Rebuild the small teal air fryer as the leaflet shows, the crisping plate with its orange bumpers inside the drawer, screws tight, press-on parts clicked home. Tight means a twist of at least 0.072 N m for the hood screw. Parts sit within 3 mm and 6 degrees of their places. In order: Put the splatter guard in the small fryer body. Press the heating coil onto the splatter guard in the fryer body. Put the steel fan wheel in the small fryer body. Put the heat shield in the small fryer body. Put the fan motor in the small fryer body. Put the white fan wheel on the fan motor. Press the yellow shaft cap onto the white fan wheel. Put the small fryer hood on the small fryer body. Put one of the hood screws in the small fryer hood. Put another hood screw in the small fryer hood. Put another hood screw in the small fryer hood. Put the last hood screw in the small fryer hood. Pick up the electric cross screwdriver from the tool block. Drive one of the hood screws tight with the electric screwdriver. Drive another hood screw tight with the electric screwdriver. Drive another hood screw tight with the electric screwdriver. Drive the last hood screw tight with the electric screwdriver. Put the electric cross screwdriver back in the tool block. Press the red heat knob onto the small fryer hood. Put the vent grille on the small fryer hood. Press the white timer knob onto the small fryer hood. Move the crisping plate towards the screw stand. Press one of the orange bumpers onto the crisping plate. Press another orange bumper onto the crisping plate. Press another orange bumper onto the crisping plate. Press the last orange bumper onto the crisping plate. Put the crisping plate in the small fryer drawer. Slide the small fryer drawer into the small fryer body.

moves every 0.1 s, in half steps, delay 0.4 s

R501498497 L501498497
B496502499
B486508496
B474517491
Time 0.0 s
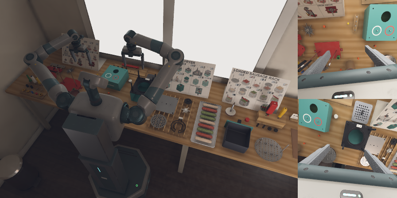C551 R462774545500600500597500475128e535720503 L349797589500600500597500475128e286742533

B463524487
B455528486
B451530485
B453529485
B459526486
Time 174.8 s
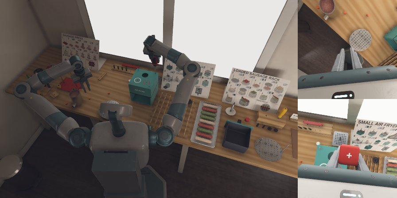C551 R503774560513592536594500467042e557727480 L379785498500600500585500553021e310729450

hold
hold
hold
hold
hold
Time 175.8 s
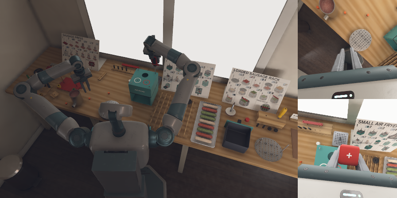C551 R503775561513592536594500467042e558727480 L379785498500600500585500553021e310729450

hold
hold
hold
hold
hold
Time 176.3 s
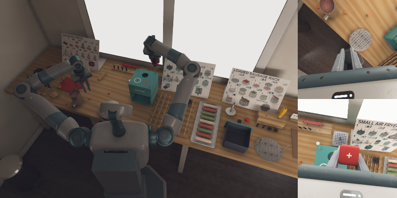C551 R503775561513592536594500467042e558727480 L379785498500600500585500553021e310729450

hold
hold
hold
hold
hold
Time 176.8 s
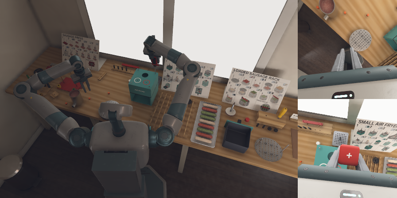C551 R503775561512592536595500468042e558727480 L379785498500600500585500553021e310729450

hold
hold
hold
R504514497
hold
hold
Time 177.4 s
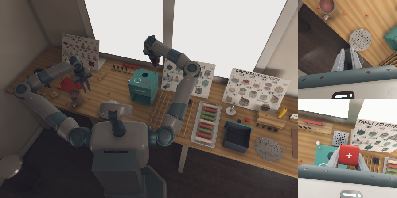C551 R503775561512592536595500469042e558727480 L379785498500600500585500553021e310729450

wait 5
R504508497
R504502497
R502500498498496500500
R502498498498488500500
R502494498498488500500
R501490496
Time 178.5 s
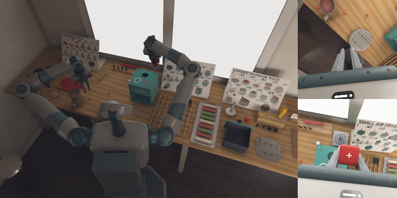C551 R503775561512592536595500469042e558727480 L379785498500600500585500553021e310729450

R501482496
R501474496
R499470496
R499472496
R501478496
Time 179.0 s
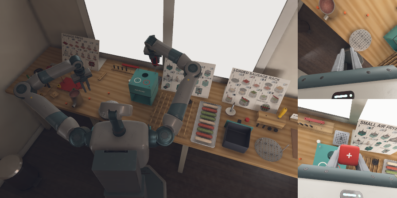C551 R503775561510593536596500474042e559727480 L379785498500600500585500553021e310729450

hold
hold
R502496498
hold
hold
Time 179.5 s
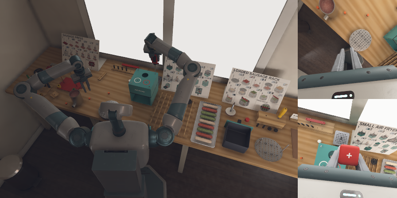C551 R503771561510593536597500474042e558725479 L379785498500600500585500553021e310729449

R491496469500502500500
R482494438500504500500
R470492401500506500500e521480480
R462490378500506500500e521474476
R456490365498508500500e515470477
R456490365498508500500e507472481
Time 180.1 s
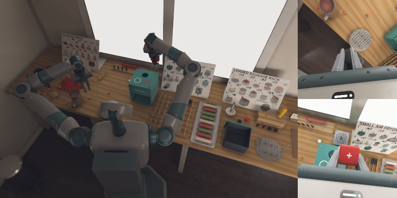C551 R502770559510593536596500473042e558725479 L379785498500600500585500553021e310729449

R464494386498508500500e502476486
R474498413
R486500448
hold
hold
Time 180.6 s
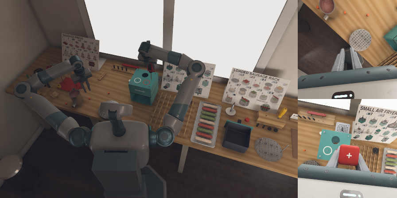C551 R495769537512592536595500469042e562719474 L379785498500600500585500553021e310729449

hold
hold
R499506492
R498516488
R498522488
R498522490500502502500
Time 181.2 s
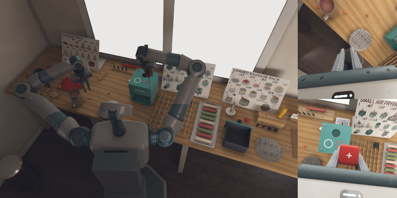C551 R491769526513593535594500467042e562717473 L379785498500600500585500553021e310729450

R499518494
R499516496
R501512496500500500500
R501512496
R501514496
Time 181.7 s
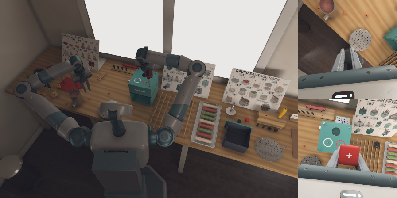C551 R491772525513593535594500467042e562719473 L379785498500600500585500553021e310729450

R502516498
hold
R502518498
R502520498
hold
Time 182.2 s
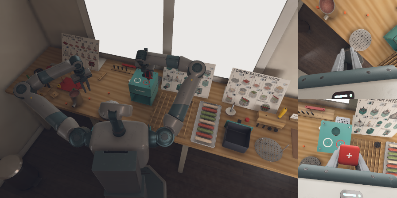C551 R491774525513592536594500466042e563719474 L379785498500600500585500553021e310729450

R502522498
hold
R502522498
hold
hold
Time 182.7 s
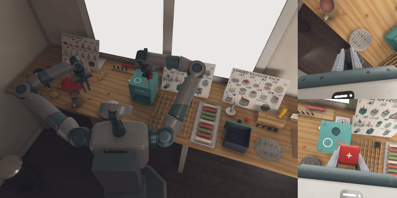C551 R491774524513592537594500466042e562719474 L379785498500600500585500553021e310729450

hold
hold
hold
hold
hold
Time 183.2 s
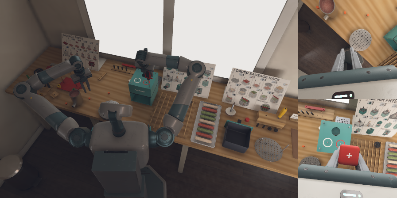C551 R491774524513592537594500466042e562720474 L379785498500600500585500553021e310729450

hold
hold
hold
hold
hold
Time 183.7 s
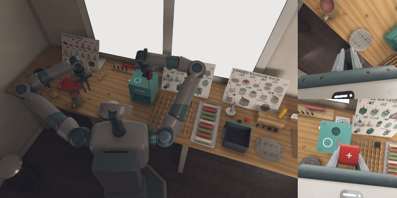C551 R491775524513592537594500466042e562720474 L379785498500600500585500553021e310729450

hold
hold
hold
hold
hold
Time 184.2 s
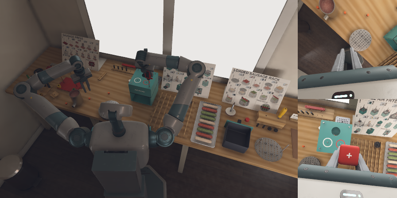C551 R491775525513592537594500466042e562720474 L379785498500600500585500553021e310729450

hold
hold
hold
hold
hold
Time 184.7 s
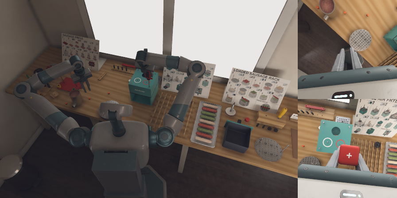C551 R491775525513592536594500467042e562720474 L379785498500600500585500553021e310729450

hold
hold
hold
hold
hold
